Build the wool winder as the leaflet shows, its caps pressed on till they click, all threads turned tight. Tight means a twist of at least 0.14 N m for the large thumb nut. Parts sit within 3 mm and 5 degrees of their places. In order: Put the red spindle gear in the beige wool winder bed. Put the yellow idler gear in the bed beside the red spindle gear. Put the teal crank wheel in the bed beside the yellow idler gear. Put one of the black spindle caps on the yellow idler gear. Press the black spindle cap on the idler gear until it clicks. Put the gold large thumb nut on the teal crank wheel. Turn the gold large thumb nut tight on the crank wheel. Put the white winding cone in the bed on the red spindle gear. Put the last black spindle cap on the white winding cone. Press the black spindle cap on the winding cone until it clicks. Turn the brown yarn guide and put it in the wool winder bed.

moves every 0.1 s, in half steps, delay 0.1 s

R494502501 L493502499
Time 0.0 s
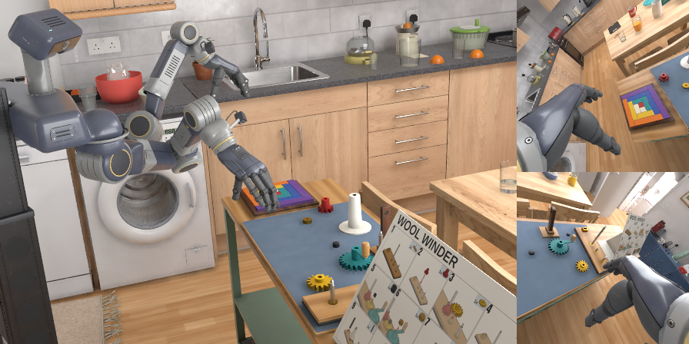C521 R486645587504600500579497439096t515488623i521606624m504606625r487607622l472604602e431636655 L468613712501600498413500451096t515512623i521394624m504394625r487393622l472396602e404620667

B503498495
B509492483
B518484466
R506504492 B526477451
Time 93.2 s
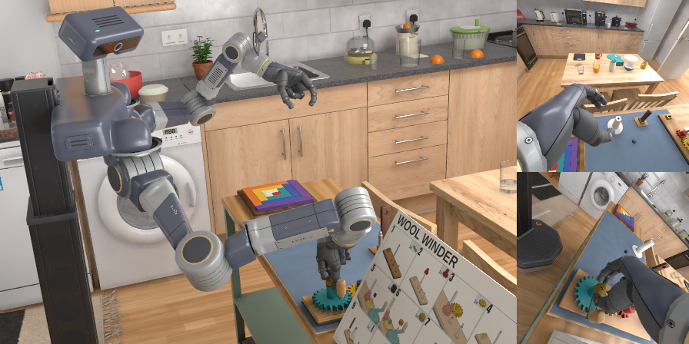C521 R525676545499600500479500598026t515526624i524568626m506567625r490541566l479540559e456643511 L520608666528576441409500458050t515485624i524421625m506420625r490460566l478461559e435622726

R497504500
hold
hold
R493500502
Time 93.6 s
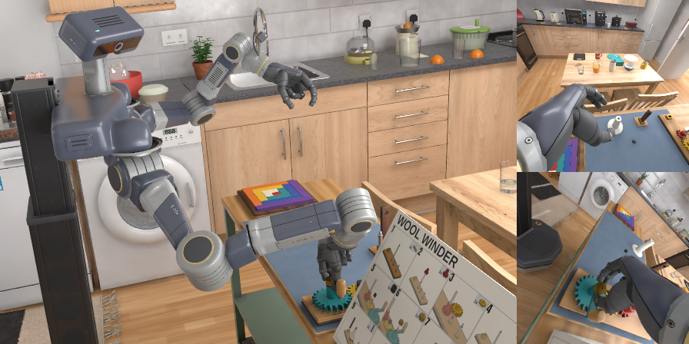C521 R525676545499600500479500598026t515526624i524568626m506567625r490541566l479539560e456643511 L520609666528576441409500458050t515485624i524421625m506420625r490460566l478461559e435622726

hold
Rt500505500i500494499m500495500
R494500501500502500500
R496500502500514500500i500494500m500495500
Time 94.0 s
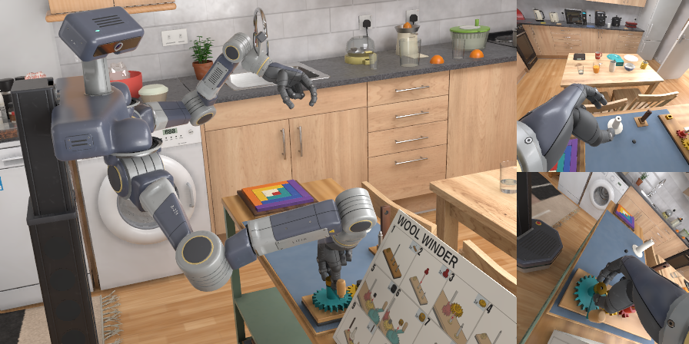C521 R525676545499600500480500598021t515528625i524564625m506564626r490541566l479539560e456643511 L520609666528576441409500458050t515485624i524421625m506420625r490460566l478461559e435622726

R496500502498538499500t500501500i499500500m500499500
R494502501498564499500t501507498i499498499m500497498r500500499l500500499
R494502501501588498500t502513496i499495498m500495497r500500497l501500497e467530496
R496500502501604498500
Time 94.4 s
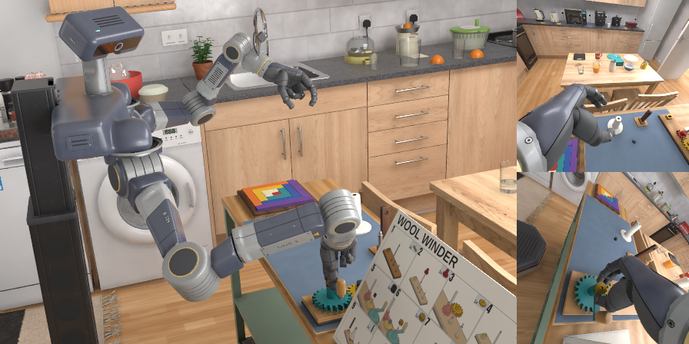C521 R525676545500600499525501597019t514529624i524563625m506563625r490541565l479539559e445650508 L520608666527576441409500458050t515485624i524421625m506420625r490460566l478461559e435622726

R496500502500608500500t502513496i499494498m500494498r500500497l501501497
R496500502500608500500t502513496r500500497l501500497e476526507
R496500502501608498500l500500498
R496500502501606498500m499494498r500500497l500500498
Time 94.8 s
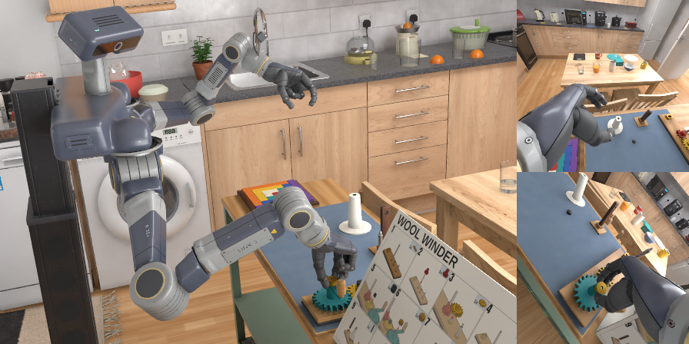C521 R525677545499600499588501547018t514530624i524563625m507563625r490540561l479539555e432658509 L520608666528576441409500458050t515485624i524421625m506420625r490460566l478461559e435622726

R496500502500604500500
R496498502500594500500r500501497l500501498e561496517
R497498503501556498500
hold
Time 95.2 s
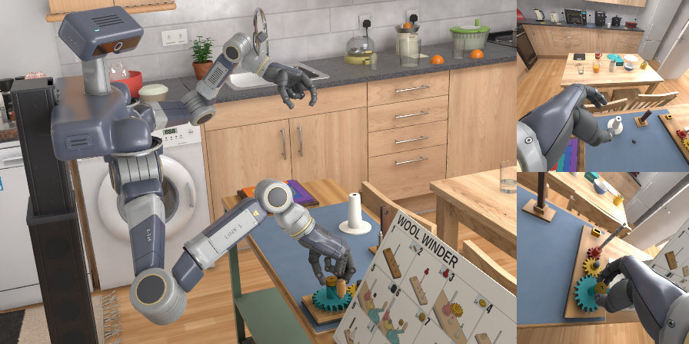C521 R525676545500600500599500488018t514530624i523563625m506563625r491541558l479540553e433661511 L520609666527576441409500458050t515485624i524421625m506420625r490460566l478461559e435622726

R497500500500502500500r499501498l500501498
R497500500499500502500
hold
hold
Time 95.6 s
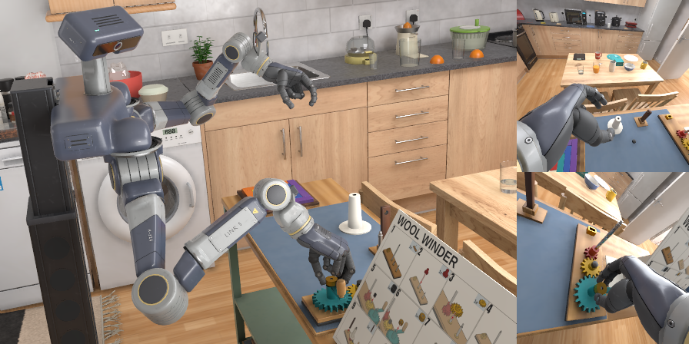C521 R525676545500600500599500485018t514529624i523563625m506563625r490542556l478541551e433661511 L520608666528576441409500458050t515485624i524421625m506420625r490460566l478461559e435622726

R497500500500470503500t503510497i500497499m500496498r500501500
R497500500500438503500t501503500i500499500m500499500r500501500
R494500501502416501500t499499500i500501500m500501500r500499500
R494500501502402501500t499498500i500503500m500503500r500499500
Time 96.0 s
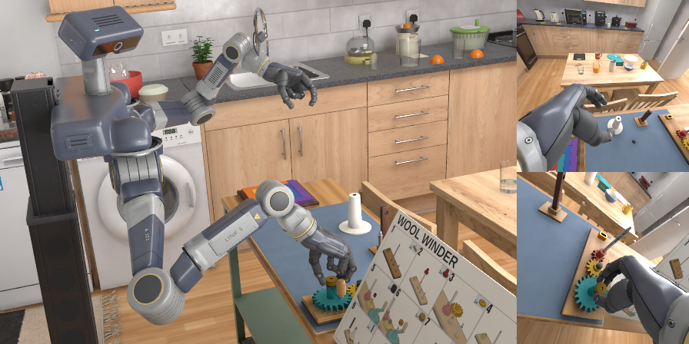C521 R525676545499600500597501524020t515528624i524563625m506563625r490542556l478541551e431660509 L520608666528576441409500458050t515485624i524421625m506420625r490460566l478461559e435622726

R496500499500394500500e560456490
R496500499501390498500i500501500
R496500499501390498500
R496500502500390500500m500502500r500500503l500499503
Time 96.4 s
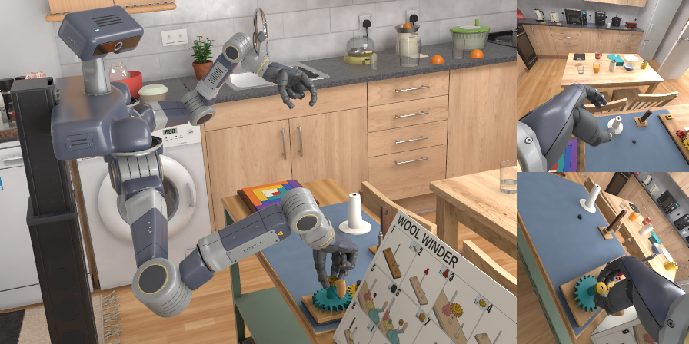C521 R525676545499600499549501587024t514527624i524565625m506565625r490541556l478541551e440652507 L520609666528576441409500458050t515485624i524421625m506420625r490460566l478461559e435622726

R496498502500390500500i500501500r500499504e625434531
R494498501503394500500
R494498501503432500500r500498503l500500502
R495500503500476500500r500500502
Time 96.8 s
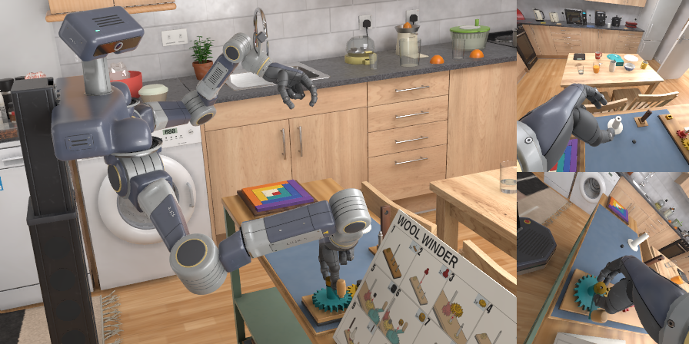C521 R525676545500600500484500599025t514527624i524566625m506567625r490541560l478540554e453644510 L520609666528576441409500458050t515485624i524421625m506420625r490460566l478461559e435622726

Rt501500500r500500502
Rm501500500r500500502l500500502
Ri500501500r500500502
Rr500500502
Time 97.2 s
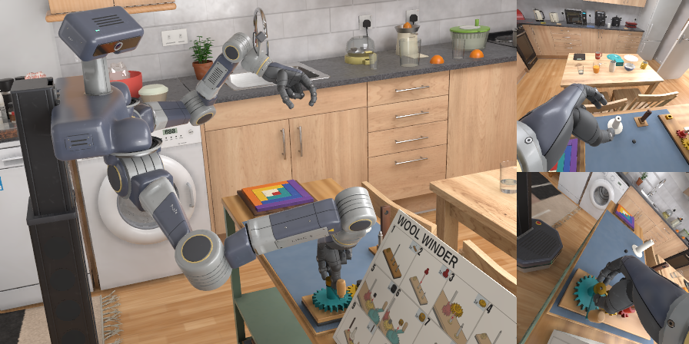C521 R525676545500600500479500598025t515527624i524566625m506567625r490540563l478540556e456642511 L520608666528576441409500458050t515485624i524421625m506420625r490460566l478461559e435622726

Rt500504500i500497500m500496500r500500503l501499503
R494502501500502500500
R494500501500516500500t500504500m500496500
R494500501501540498500t500498500
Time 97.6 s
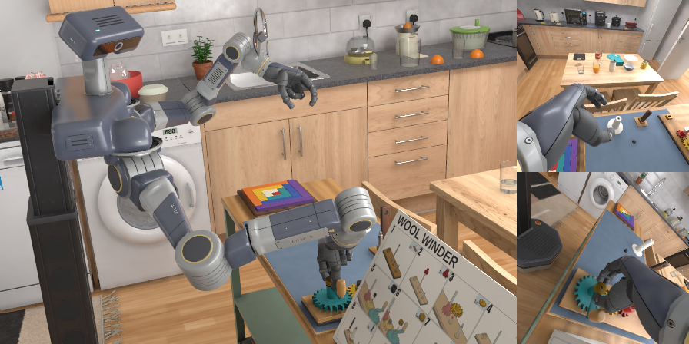C521 R525676545499600499481500598021t515528624i524565625m506564625r490540566l479539559e456642511 L520609666527576441409500458050t515485624i524421625m506420625r490460566l478461559e435622726

R494502501500566500500t501505499e481518498
R494502501500590500500t502511497i499497499m499496498r500500497l500501498
R494500501500604500500t502516496i499495499m499494498l501500497
R496500502501610498500t502513496m500494497r500500497l501500497e463530501
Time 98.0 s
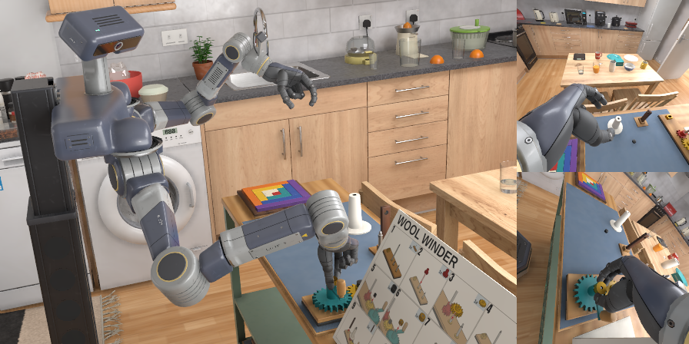C521 R525676544499600499546501589019t514530624i524564625m506564625r490540564l479540557e440652507 L520608666527576441409500458050t515485624i524421625m506420625r490460566l478461559e435622726

R497500503500610500500t502513497i499494499m500493498r500500497l501501498
R496500505500606500500i499494498r500500497l500500498e499528517
R496500505501604498500r500500497l500500498e524536530
R497500503501606498500t503514496r500500497l500500498
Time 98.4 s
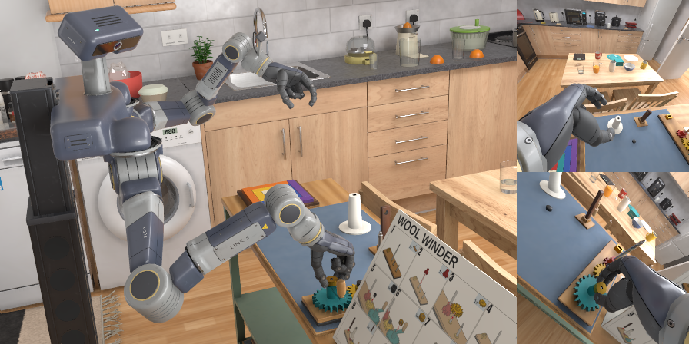C521 R525676545499600500593501537018t514530624i524563625m506563625r490540561l479540555e431657508 L520608666528576441409500458050t515485624i524421625m506420625r490460566l478461559e435622726

R496500502500592500500
R496498502500552500500r500501498l500501498
hold
hold
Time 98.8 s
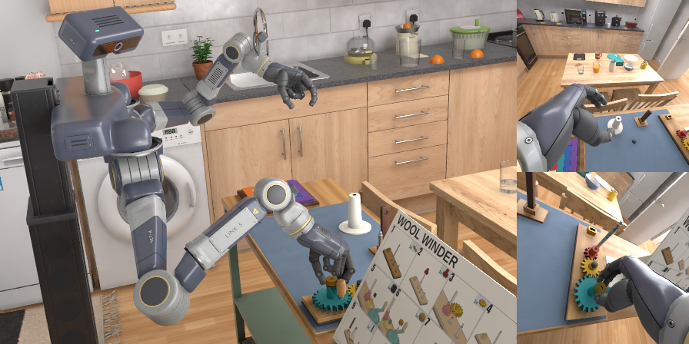C521 R525676545500600500599500484018t514530624i523563625m506563625r490540558l479540553e434663512 L520609666527576441409500458050t515485624i524421625m506420625r490460566l478461559e435622726

R497500500500470500500t503512497i499496499m500495498r500501499l500501499
R496500502499438502500t501505499i500498500m500498499
R496500502500412503500t499500500i500501500m500501500r500500501l500500501
R496502502502396501500t499498500i500501500m500502500r500499501l500499501e541460485
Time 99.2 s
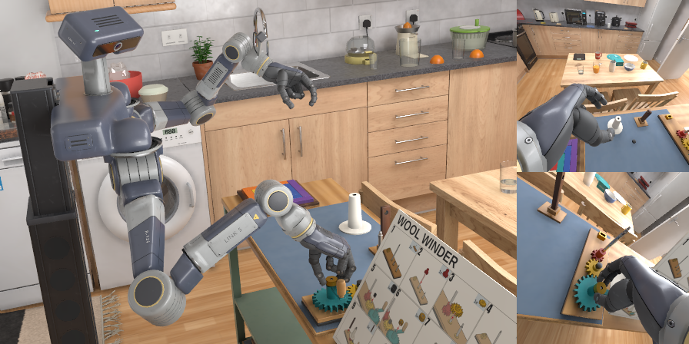C521 R525676545499600499597501525020t514529625i524564625m506564626r490541557l478541552e432661510 L520608666528576441409500458050t515485624i524421625m506420625r490460566l478461559e435622726

R497500500503392500500t499497500i500503500m500503500
R497500497501390498500i500502500
R496500499500390500500i500500499
R494500501500390500500i500499500m500501500r500500501l501500501
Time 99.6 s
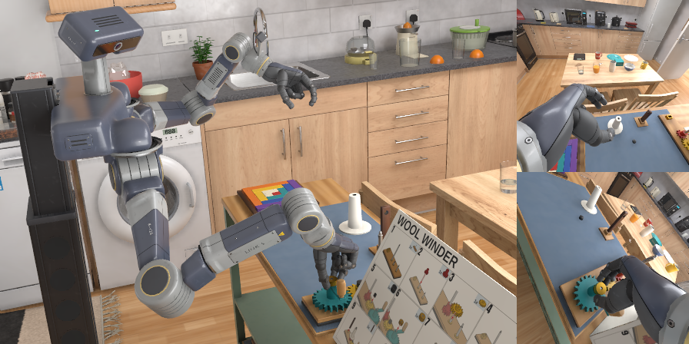C521 R525676545499600500556501583025t514526625i524566625m506566626r491540558l478541553e437655508 L520609666528576441409500458050t515485624i524421625m506420625r490460566l478461559e435622726

R496500502501390498500t501500500i500500501m500501500r500500503l500500502e622432531
R495500503501398498500i500501501
R493498502501436498500r500500503l500500503
Rr500500503l500500502
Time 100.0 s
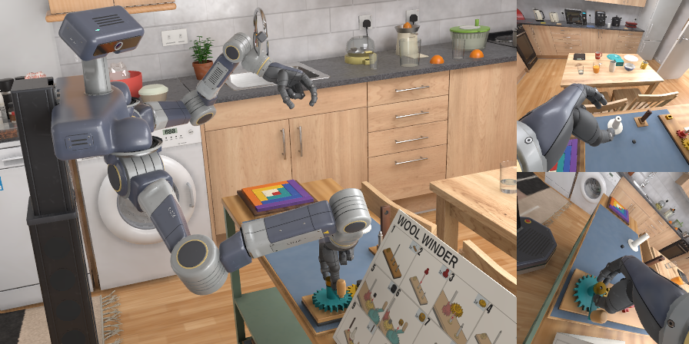C521 R525676545500600500480500598026t514526625i524566625m506567626r491540561l478540555e456643511 L520609666528576441409500458050t515485624i524421625m506420625r490460566l478461559e435622726

R494500501500498500500r499500503
Ri500501500r500500502l500500502
Rt501505500i500495500m500495500r500500503l501499503
Rt501506500
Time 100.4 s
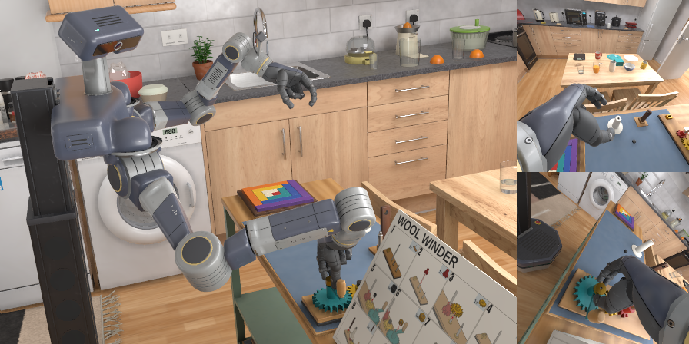C521 R525676545500600500479500598024t515527625i524566626m506566626r490540565l478540558e456643511 L520608666528576441409500458050t515485624i524421625m506420625r490460566l478461559e435622726

R494502501500508500500i500494500m500494500
R494502501500530500500t500500499i500499500m500494500
R494502501500556500500t500507498i499496499m500497499r500500499e494512501
R496502499500582500500t502513496i499494498m500496497r500500497l500500498
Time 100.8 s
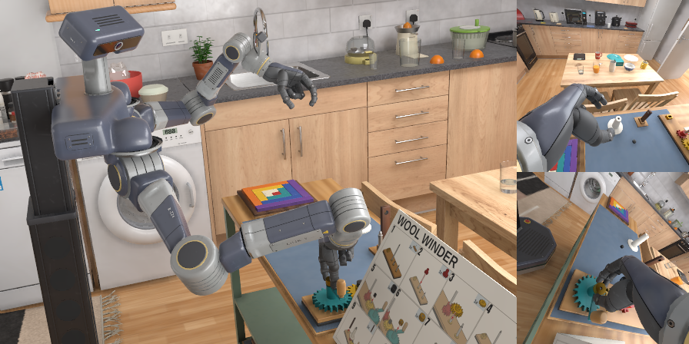C521 R525676545500600500502500600020t514527625i524563626m506562626r490540566l479539559e451646509 L520609666527576441409500458050t515485624i524421625m506420625r490460566l478461559e435622726

R496502499500600500500t503518495i499492497m500494496
R494502501500608500500r500500497l501500497e460534501
R496500502500610500500t503515496r500500497
R496500502500608500500r500500497l501501498
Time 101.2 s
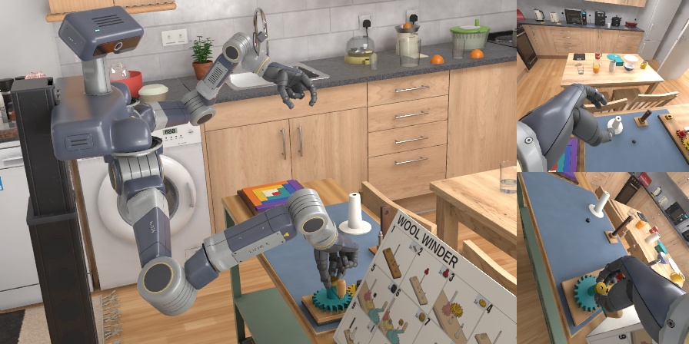C521 R525676545499600499573501569018t514530624i524562625m506563625r490540562l479539556e435656508 L520608666527576441409500458050t515485624i524421625m506420625r490460566l478461559e435622726

R496500502501606498500r500500497l500500498
R496500502501604498500
R496500502500600500500r500500497l500500498e557498516
R496500502500568500500
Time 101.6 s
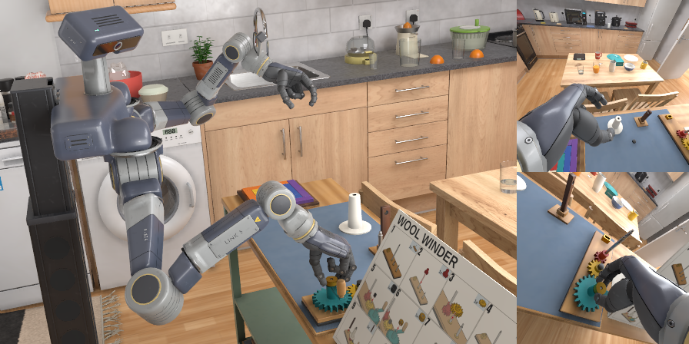C521 R525676545499600500600501497018t514529624i524562625m506563625r491540559l479540554e432660510 L520609666528576441409500458050t515485624i524421625m506420625r490460566l478461559e435622726

R496500502498528499500
R496500502500506500500t504515496r499501498l500501498
hold
Rt504513497i499494499m500494498
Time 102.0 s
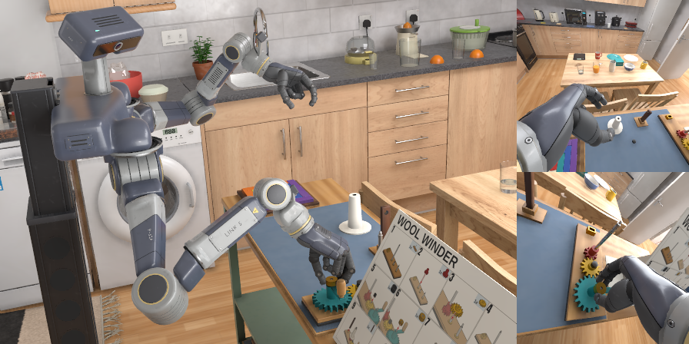C521 R525676545500600501599500484018t514529624i524562625m506563625r490540557l479541552e433661511 L520608666527576441409500458050t515485624i524421625m506420625r490460566l478461559e435622726

R496500502499476502500t501506499i499497499m500498499r500500501l500500501
R496500502499446502500t500499500i500501500m500501500r501499501
R496502502500420500500t499498500i500502500m500502500
R496502499502404501500t499497500i500503500m500503500l501499500
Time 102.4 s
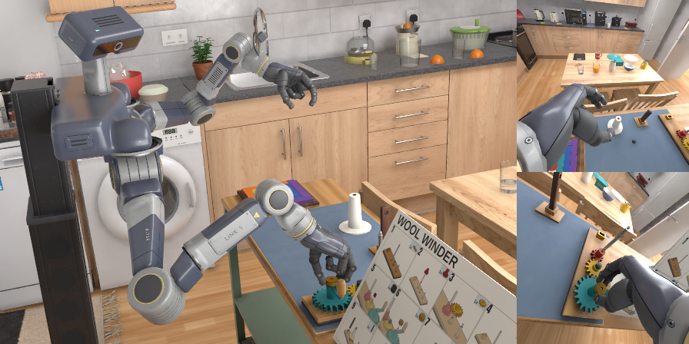C521 R525676545500600500598500521022t514527625i524563625m506565626r491540558l478541552e431659509 L520608666528576441409500458050t515485624i524421625m506420625r490460566l478461559e435622726

R494502498502396501500i500503500e556458489
R496500499500392500500
R497500500501390498500t501500500i500502500m500501500r500500502l500500502
R497500500501390498500m500501500r499501505l500499505
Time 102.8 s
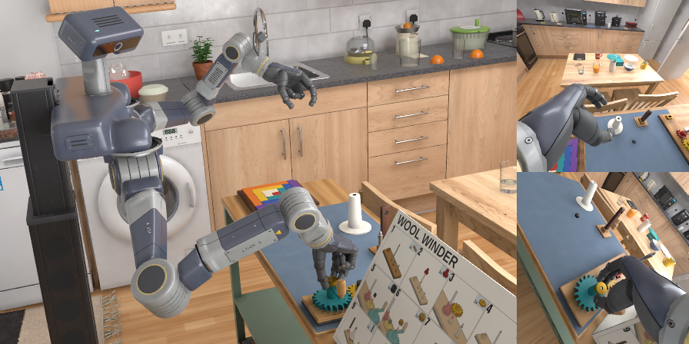C521 R525676545499600499561501579026t514526625i524566625m506566625r491539558l479540552e435654507 L520609666528576441409500458050t515485624i524421625m506420625r490460566l478461559e435622726

R494500501501390498500e621438530
R493500502500392500500r499500503
R493498502500424500500r500500502l500500502
R495498503503468500500r500500502
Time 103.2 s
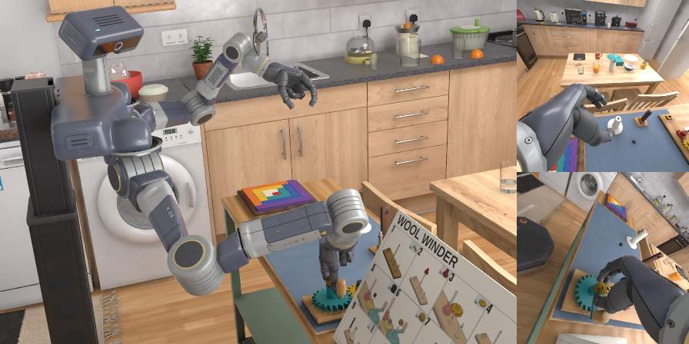C521 R525676545500600499486500599026t515526625i524567625m506567625r490540563l479539557e452644510 L520609666528576441409500458050t515485624i524421625m506420625r490460566l478461559e435622726

Rr500500502l500500502
R494502501500500500500r500500502
R494502501t500503500i500498500m500498500
Rt500506500i500495500m500495500
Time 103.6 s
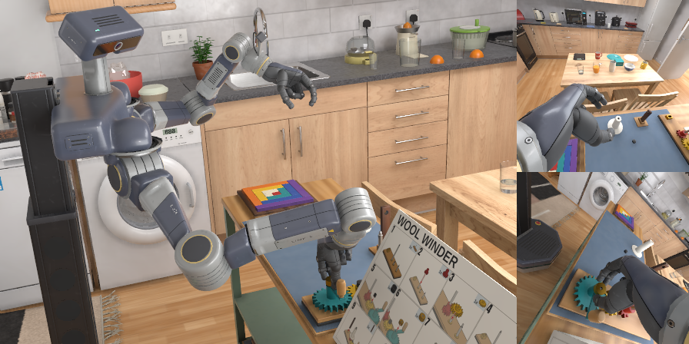C521 R525676545500600500479500598025t515526625i524567625m506567625r490540565l478539559e456642511 L520608666528576441409500458050t515485624i524421625m506420625r490460566l478461559e435622726

R496502502500504500500i500495500m500495500
R496500502500524500500t500500499i500494500m500495500
R494500501498548499500t500504499i499498499m500498499e499508502
R494502501498574499500t501510497i499497498m500497498r500501499l501500499
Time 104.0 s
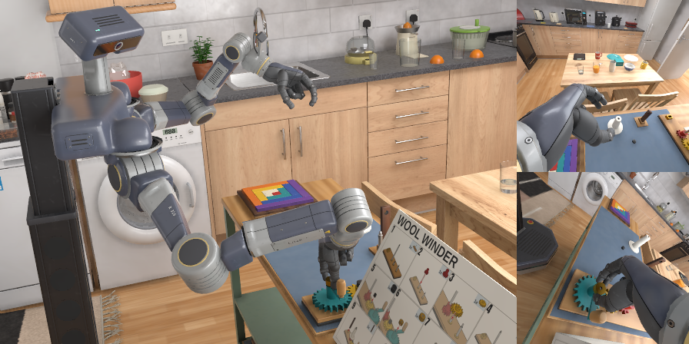C521 R525676545500600500492500600020t515527625i525563626m506563626r490540566l478539559e454644510 L520609666527576441409500458050t515485624i524421625m506420625r490460566l478461559e435622726

R496502499500596500500t502516496i498495498m500495497r500500497l501500497
R496500499500606500500t503517495i499494498m499493497e458532497
R496500502500610500500t502515496r500500497l501500497
R496500502501608498500i499493498r500500497l501500497
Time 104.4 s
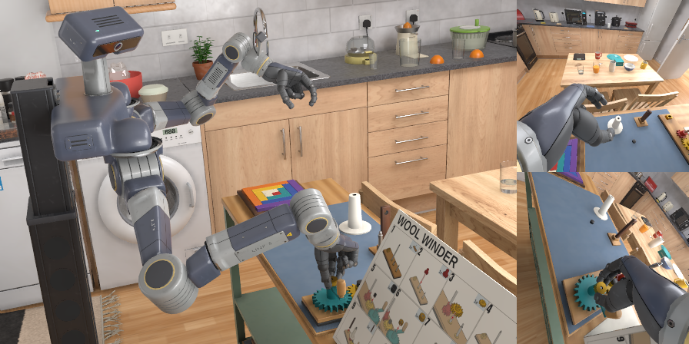C521 R525676544499600499560502580018t515530624i524563625m506564625r490540563l479539557e439652507 L520608666528576441409500458050t515485624i524421625m506420625r490460566l478461559e435622726

R497500503501606498500e505532522
R497500503501604498500r500500497l500500498
R496500502500604500500
R496500502500582500500t503515496r500501497l500501498
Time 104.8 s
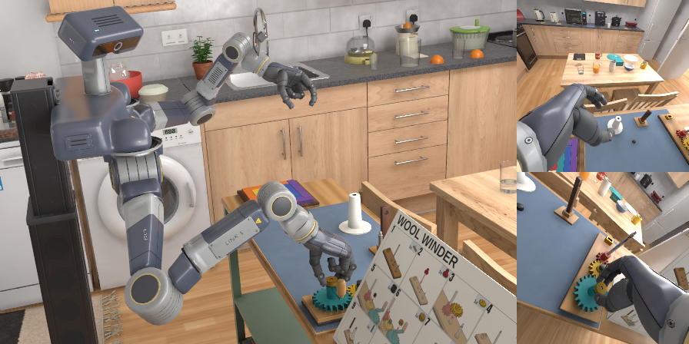C521 R525676545500600500599500512018t514530624i524563625m506563625r490540560l479539554e431660509 L520608666527576441409500458050t515485624i524421625m506420625r490460566l478461559e435622726

R497500500501540498500
R497500500500510500500
Rt504515496r499501499l500501499
hold
